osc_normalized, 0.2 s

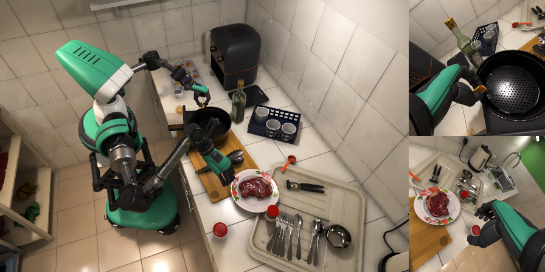R 391 -532 262, -1 0 -100, 55 -84 0, 54, tips 15 12 124, 21 81 126, 4 81 126, -12 82 122, -27 84 109. L 494 -52 172, -3 -17 -98, -99 11 1, 10, tips 15 -33 124, 23 -59 125, 6 -58 125, -10 -43 56, -22 -42 51. Base. Camera 171 -998 1123, 20 60 -77, 93 -36 -4

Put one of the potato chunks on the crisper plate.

[0.000, 0.000, 0.000, 0.000, 0.000, 0.000, -0.13, 0.000, 0.000, 0.000, 0.000, 0.000, 0.000, 0.000, 0.000, 0.000, 0.000, 0.000, 0.000, 0.000, 0.000, 0.000, -0.016, -0.293, 0.014, -0.020, 0.006, -0.015, 1.00, 0.000, 0.000, 0.000, 0.000, 0.000, 0.000, 0.000, 0.000, 0.000, 0.000, 0.000, 0.000, 0.000, 0.000, 0.000, 0.000, 0.000, 0.000]
